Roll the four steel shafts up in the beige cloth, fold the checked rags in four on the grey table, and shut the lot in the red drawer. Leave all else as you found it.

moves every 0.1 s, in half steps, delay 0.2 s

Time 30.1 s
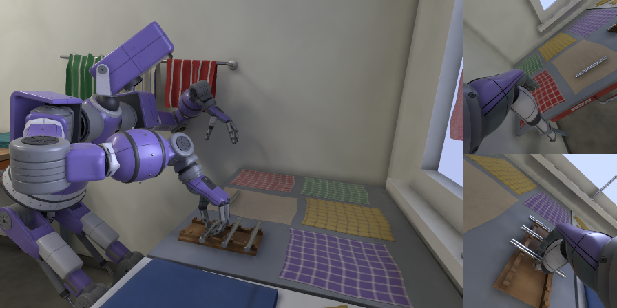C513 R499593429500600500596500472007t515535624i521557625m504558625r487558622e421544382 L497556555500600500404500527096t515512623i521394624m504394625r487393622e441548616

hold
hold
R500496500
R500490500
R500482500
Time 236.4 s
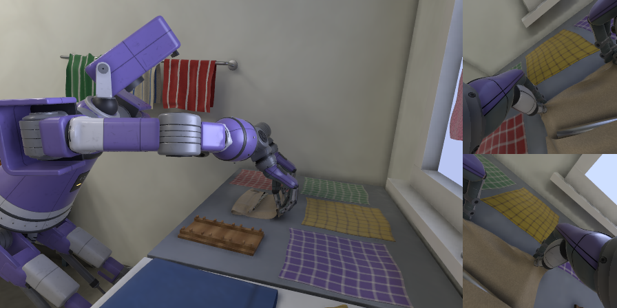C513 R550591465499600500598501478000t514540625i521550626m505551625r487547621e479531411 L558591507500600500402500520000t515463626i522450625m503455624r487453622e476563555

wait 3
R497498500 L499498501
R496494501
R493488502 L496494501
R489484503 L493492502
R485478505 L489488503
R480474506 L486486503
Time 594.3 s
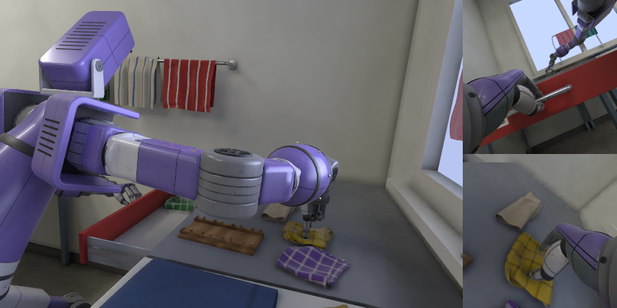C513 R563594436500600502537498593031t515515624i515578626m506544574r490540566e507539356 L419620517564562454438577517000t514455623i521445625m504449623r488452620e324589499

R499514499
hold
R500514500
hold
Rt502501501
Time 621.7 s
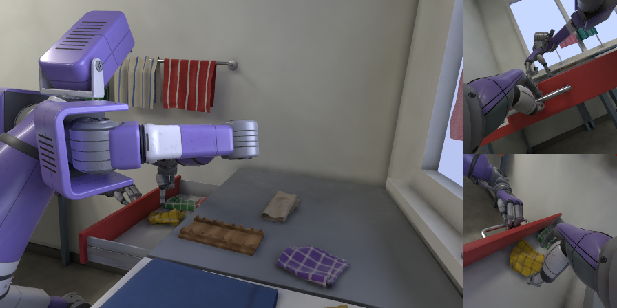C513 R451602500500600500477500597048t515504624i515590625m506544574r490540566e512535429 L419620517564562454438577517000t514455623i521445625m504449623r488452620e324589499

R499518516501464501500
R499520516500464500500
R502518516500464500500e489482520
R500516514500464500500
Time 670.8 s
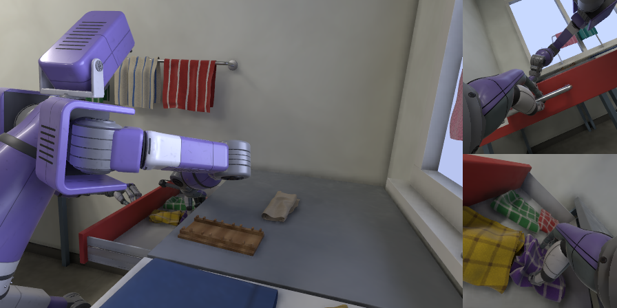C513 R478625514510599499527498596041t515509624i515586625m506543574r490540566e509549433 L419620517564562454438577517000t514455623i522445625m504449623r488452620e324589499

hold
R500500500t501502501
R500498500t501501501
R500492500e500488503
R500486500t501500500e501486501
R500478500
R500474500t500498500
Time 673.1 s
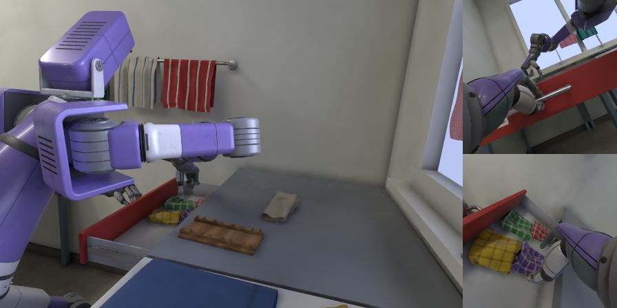C513 R471598503508600498527500596042t515508625i515586625m506543574r490540566e513533427 L419620517564562454438577517000t514455623i522445625m504449623r488452620e324589499

hold
hold
hold
R500502500t500504500i500495500
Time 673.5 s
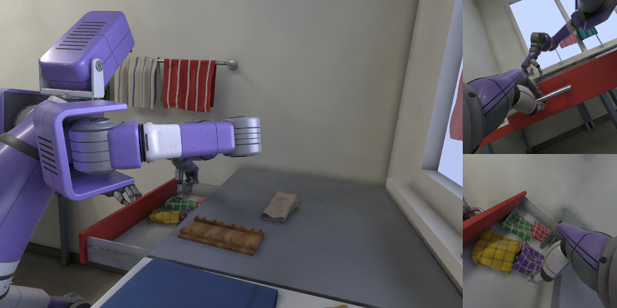C513 R470597502506600498527500596042t515508625i515586625m506543574r490540566e513532426 L419620517564562454438577517000t514455623i522445625m504449623r488452620e324589499

R501506501t500510500i500489500
R501510504t500510500i500488500
R504514507t500510500i500490500e499500504
R506520508t500507500
R507522510500500497500t500501499i500495499r500500499
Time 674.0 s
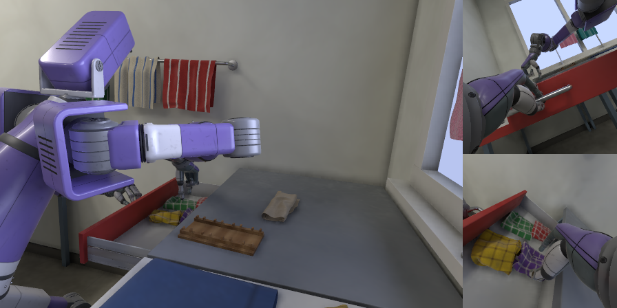C513 R471599503506600498527500596025t515518625i515574626m506543574r490540566e513533427 L419620517564562454438577517000t514455623i522445625m504449623r488452620e324589499

R506528511t501511498i502485497m500500498r500500497
R507530513t500501500i500498500m500500501r500499500
R509532514t501508499i501494499m500500499r500500499
R509530514501500499500t500497501i499507502m500500502r500500502
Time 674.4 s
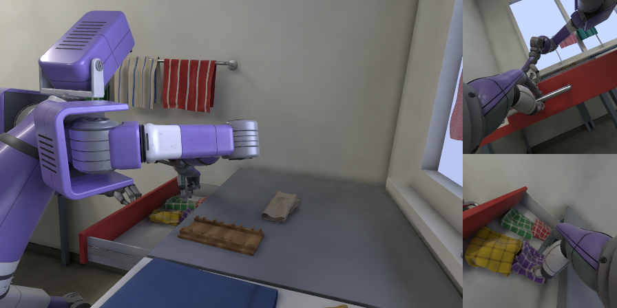C513 R472604506507600498527500596012t515526624i516564624m506543573r490540565e512536429 L419620517564562454438577517000t514455623i522445625m504449623r488452620e324589499

R507530513i499505501
R507528513r500500501
R507528510
R504526507e497512506
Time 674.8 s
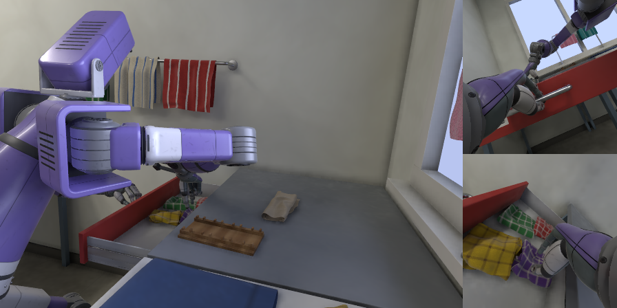C513 R474610509508600498527500596018t515524625i515570626m506543575r490540566e511540430 L419620517564562454438577517000t514455623i522445625m504449623r488452620e324589499

R504526504e496508507
R503524503
R503522503
R501522501
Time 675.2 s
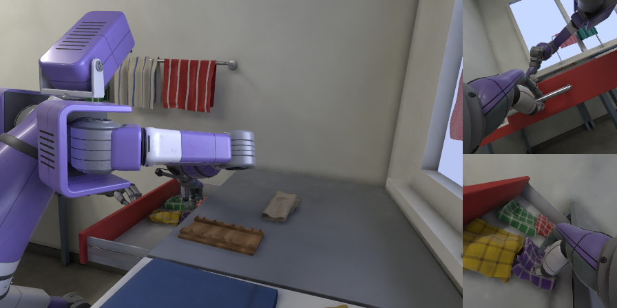C513 R475616510508600498527500596018t515523625i515570626m506543575r490540566e511542431 L419620517564562454438577517000t514455623i522445625m504449623r488452620e324589499

R500520500
R500520500
R500518500
R499514501
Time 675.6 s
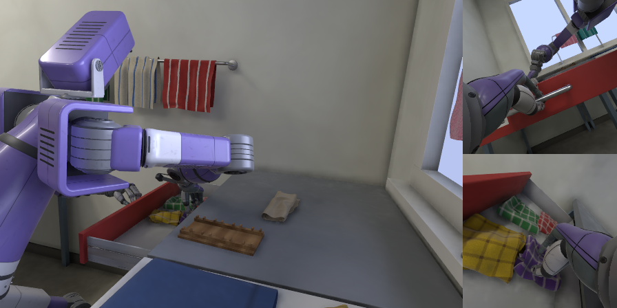C513 R475620510508600498527500596018t515523625i515570626m506543575r490540566e510546432 L419620517564562454438577517000t514455623i522445625m504449623r488452620e324589499

R497514500
R499512499
R501510499 Lt503484493
R501508499
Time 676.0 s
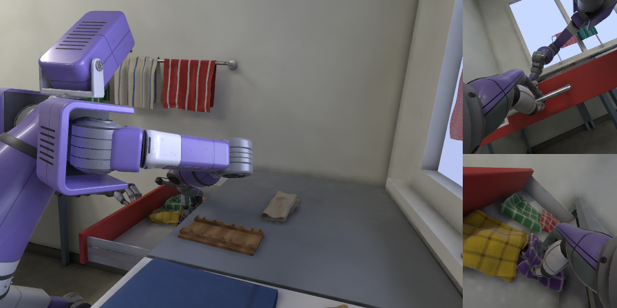C513 R475623510508600498527500596018t515523625i515570626m506543575r490540566e510548432 L419620517564562454438577517000t514455623i522445625m504449623r488452620e324589499

R500508500
R500506500
R500504500
hold
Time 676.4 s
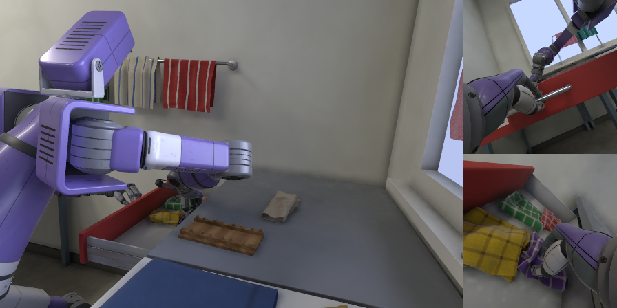C513 R475624510508600499527499596018t515523625i515570626m506543575r490540566e509549432 L419620517564562454438577517000t514455623i522445625m504449623r488452620e324589499

Rt500499500
Ri500501500
hold
Rt499500500i500502500
Rt499498500i500504500
R501504501t500491500i500510500
R501504504t500483499i500517499
R501504504t500480499i500520499
R501502504t500482499i500517499
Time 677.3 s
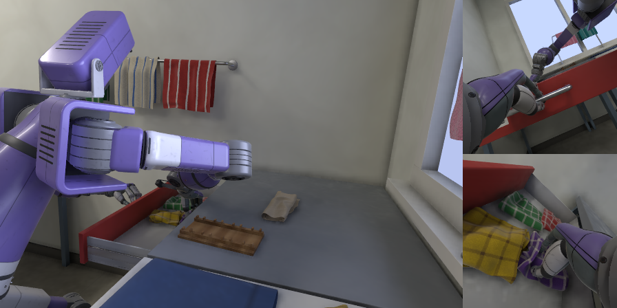C513 R476625511508600499527499596025t515519624i515575625m506543575r490540566e509549432 L419620517564562454438577517000t514455623i522445625m504449623r488452620e324589499

R501502504t500492500i500511499
R502500507t500502500i500500501
R502500507t501513501i501486501m500500498r500500499
R500500506t500504501i500494501m500501500r499500500
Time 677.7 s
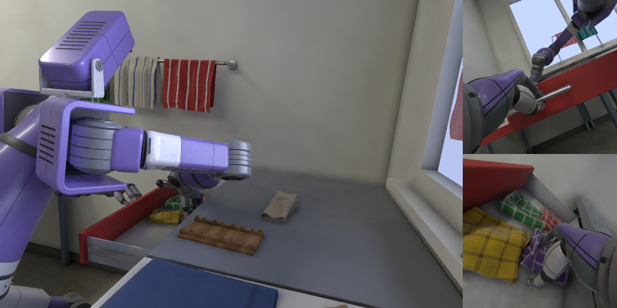C513 R476625512508600498527499596053t515501624i515595624m506543575r490540566e509549433 L419620517564562454438577517000t514455623i522445625m504449623r488452620e324589499

R501500504t500507501i500492501m500500499r500500499
R501502504t501515499i501485500m500500497r500500498
R501502504t501518498i501483499r500500497
R500502506t501512498i501488498m500500497r500500497
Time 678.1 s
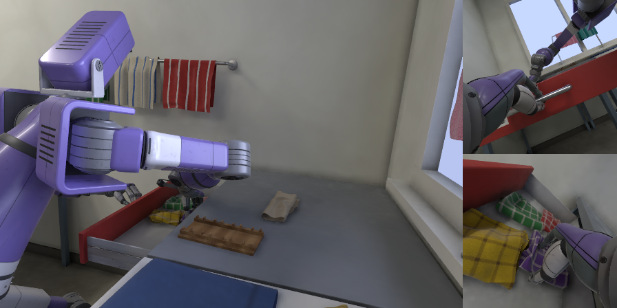C513 R476625513508600499527499596039t515510625i515585626m506544574r490540565e509549434 L419620517564562454438577517000t514455623i522445625m504449623r488452620e324589499

Rt500507499i500492499m500500497r500500497
Rt500503500i500497500m500500497r500500497
Rt500501501i500500501m500500497r500500497
Ri500500501r500501498
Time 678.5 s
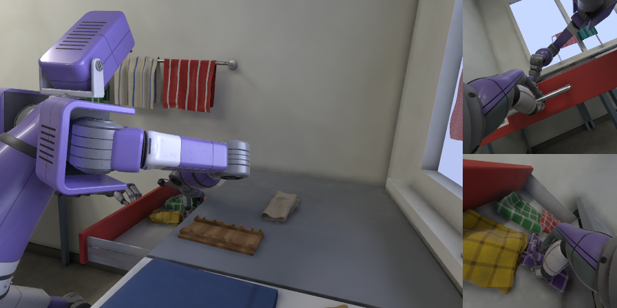C513 R476625514508600499527499596015t516526623i516569624m506544569r490540561e508549434 L419620517564562454438577517000t514455623i522445625m504449623r488452620e324589499

Rr500501500
Rm500500502r500501502
Rt500503500i500497500m500500503r500500503
R501500499t500512497i501488497m500500502r500500502
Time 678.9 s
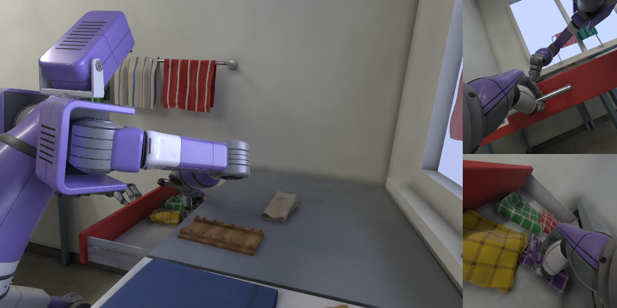C513 R476625514508600499527499596015t516526624i516569625m506543567r490541560e508549434 L419620517564562454438577517000t514455623i522445625m504449623r488452620e324589499

R501498499499500499500t502523493i503478493m500501499r500500499
R499492499t503527490i504474490m500500497r500500497e500484506
R499484499t502520493e500482506
R500476500t501514495i501485494m500500497r500501497
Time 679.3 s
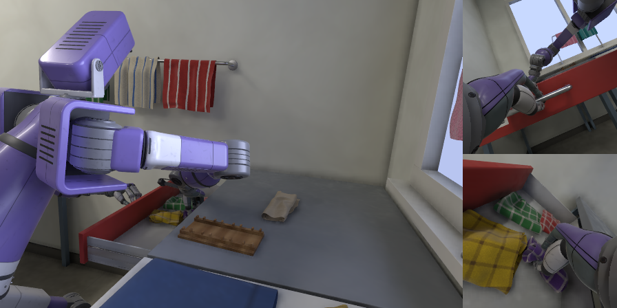C513 R476624514509600498527500596000t516539621i518557623m506544568r490541560e508548435 L419620517564562454438577518000t514455623i522445625m504449623r488452620e324589499

R501472499t501512496i499487495m500500497
R499466496t500509497i499489496r500501498
R498462493t501505499i501493498m500501498r500501498
R497462492t501502500i501496499
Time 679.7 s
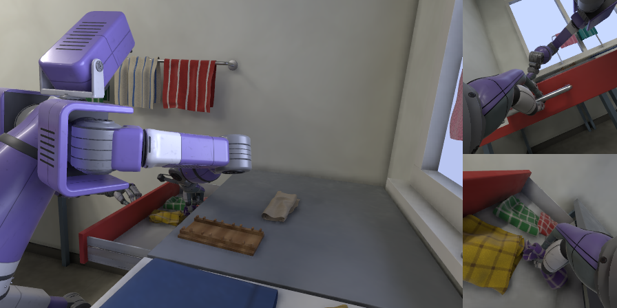C513 R476619513509600498527499596000t515539622i516558623m506544564r490542557e509544434 L419620517564562454438577517000t515455623i522445625m504449623r488452620e324589499

R497462489t501500501i500498500
R497466489t500499501i499499501m500500501r500500501
R498470490t500499501i499500501m500500502r500499502
R498478493m500499504r500499503e501478499
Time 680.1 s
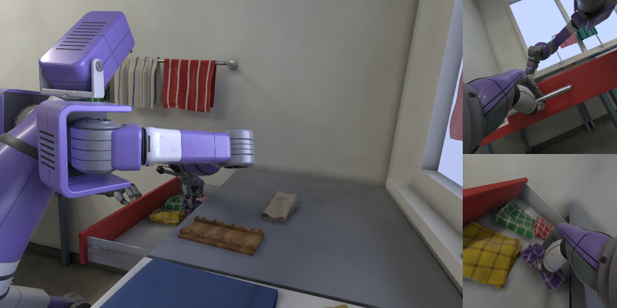C513 R476611511509600498527499596000t515537623i516559624m506545563r490543556e511540432 L419620517564562454438577517000t514455623i522445625m504449623r488452620e324589499

R498482493499500501500m500499504r500499504e500480500
R499488496m500499504r500499504e500488500
R500490497t500499500m500500504r500499504e501498496
Re501500496
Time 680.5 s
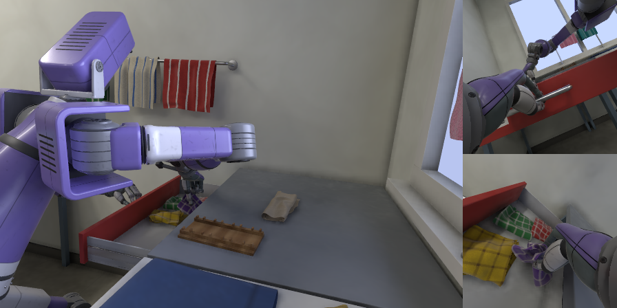C513 R475607510508600498527500596000t515536624i516560625m506543568r490542560e511537431 L419620517564562454438577517000t514455623i522445625m504449623r488452620e324589499

Ri500500501m500500503r500499502
hold
Rm500500502r500500501
Rt500501500i500499499r500500501
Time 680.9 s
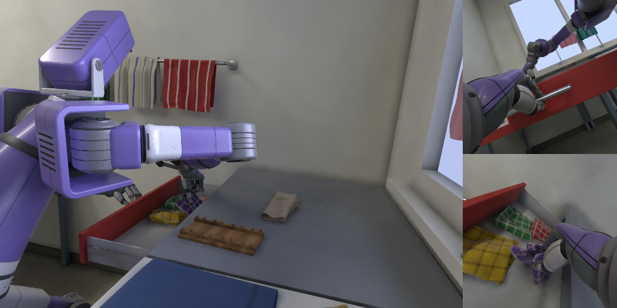C513 R476607510508600498527500596002t515535624i516560626m506543571r490540563e511537431 L419620517564562454438577517000t515455623i522445625m504449623r488452620e324589499

hold
Rm500500501r500500501
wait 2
R497502500
hold
R496506501501500501500
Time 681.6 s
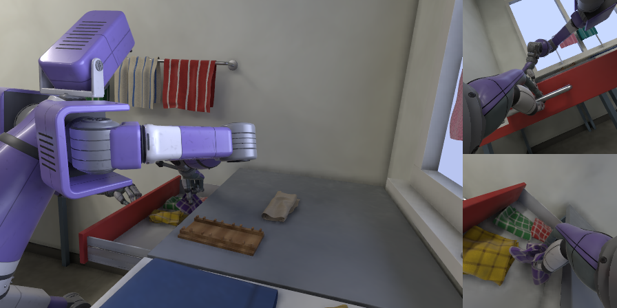C513 R475607510508600498527500596001t515535624i516560625m506543573r490540565e511537431 L419620517564562454438577517000t515455623i522445625m504449623r488452620e324589499

R494510503
R493514504500500503500
R492516506501500504500
R490520504501500504500
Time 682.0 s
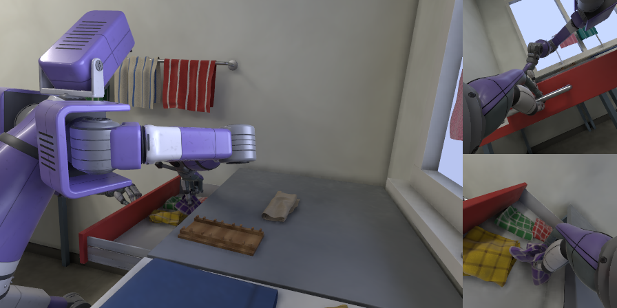C513 R474609511507600498527500596001t515535624i516560625m506543573r490540565e511539432 L419620517564562454438577517000t515455623i522445625m504449623r488452620e324589499

R490524504501500504500
R493524504
R496524504501500501500
R501524504
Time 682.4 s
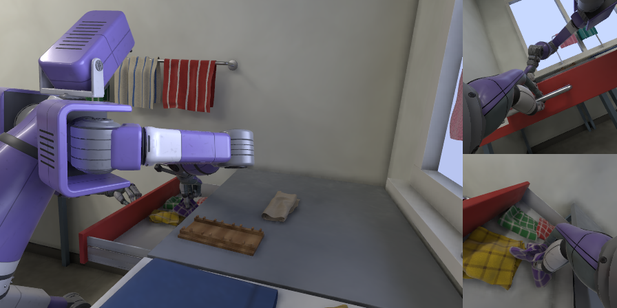C513 R472613512504600499527500596001t515535624i516560625m506543573r490540565e510542433 L419620517564562454438577517000t515455623i522445625m504449623r488452620e324589499

R503524503501500499500e497510506
R504520501
R504516501501500499500
R504516501
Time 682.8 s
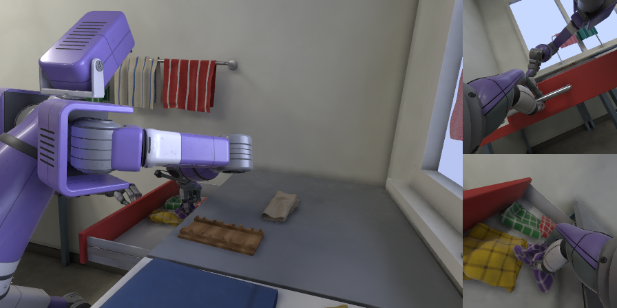C513 R473618513505600500527499596001t515535624i516560625m506543573r490540565e509545434 L419620517564562454438577517000t515455623i522445625m504449623r488452620e324589499

R503518500501500499500
R504514499
R504512499
R506510500
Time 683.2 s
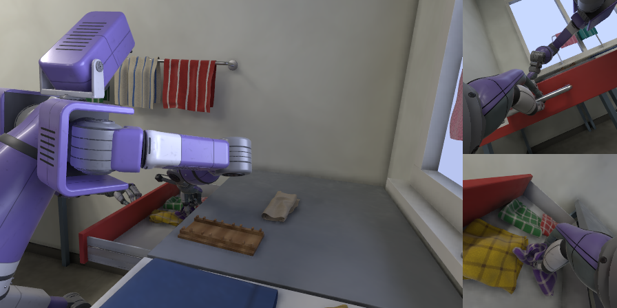C513 R474621513505600500527498596001t515535624i516560625m506543573r490540565e509547433 L419620517564562454438577517000t515455623i522445625m504449623r488452620e324589499

R503510500
R503508500
R501506499
R501504499
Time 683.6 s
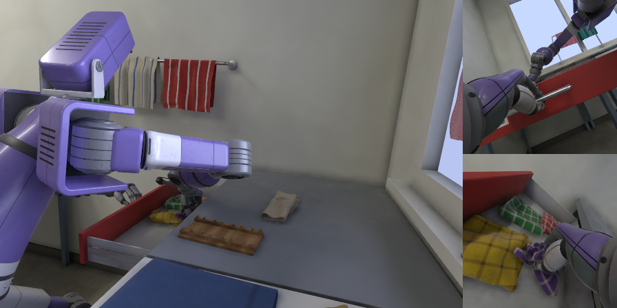C513 R474623513505600500527498596001t515535624i516560625m506543573r490540565e509548433 L419620517564562454438577517000t515455623i522445625m504449623r488452620e324589499

hold
R500502500
R500502500
hold
hold
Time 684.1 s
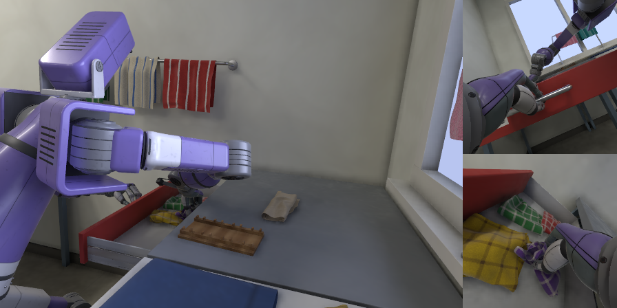C513 R475624513505600500527498596001t515535624i516560625m506543573r490540565e509549433 L419620517564562454438577517000t515455623i522445625m504449623r488452620e324589499

hold
R500502500
hold
R500504500
hold
R500504500
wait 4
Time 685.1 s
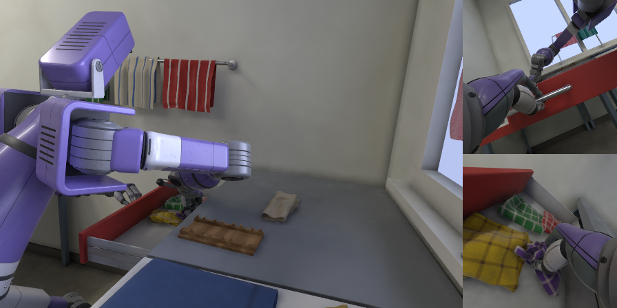C513 R475624513505600500527498596001t515535624i516560625m506543573r490540565e509549433 L419620517564562454438577517000t514455623i522445625m504449623r488452620e324589499

hold
Rt500498501i500503501
Rt500486501i499514501m500500501r500500501
Rt500475501i499524501
Rt500475500i499525500
Ri500521499
Ri501513498
Ri501508498
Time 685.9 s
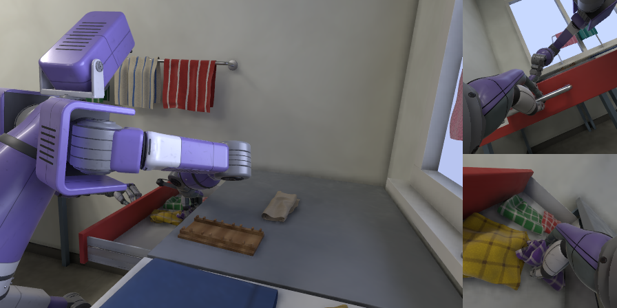C513 R475625513505600500527498596037t515511625i515583626m506543574r490540566e509549433 L419620517564562454438577517000t515455623i522445625m504449623r488452620e324589499

hold
Ri500501500
Ri500499500
Ri500498501
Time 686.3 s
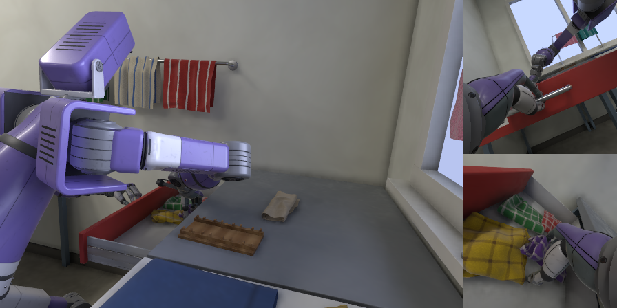C513 R475625513505600500527498596046t515506625i515592625m506543574r490540566e509549433 L419620517564562454438577517000t515455623i522445625m504449623r488452620e324589499

Ri500497501
Ri499496501
hold
Ri500496500
hold
Ri500497500
Ri500498501
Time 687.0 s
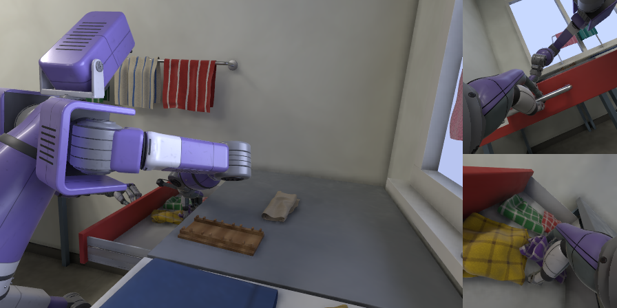C513 R475625513505600500527498596044t515506625i515587625m506543574r490540566e509549433 L419620517564562454438577517000t515455623i522445625m504449623r488452620e324589499

hold
hold
hold
Ri501499500
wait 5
R499498499i500500499
R499494499
R500488500
R501484501
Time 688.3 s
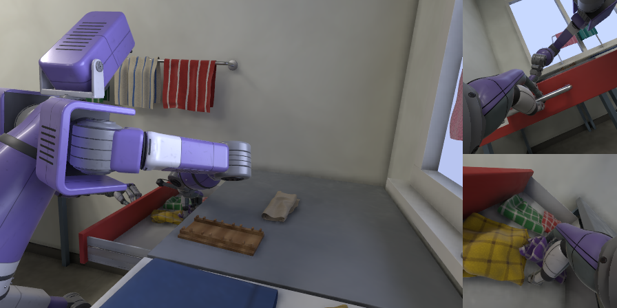C513 R474624513505600500527498596043t515506625i515587625m506543574r490540566e509549433 L419620517564562454438577517000t515455623i522445625m504449623r488452620e324589499

R501478501
R501472501i500501501e501476501
R500464500
R497462497
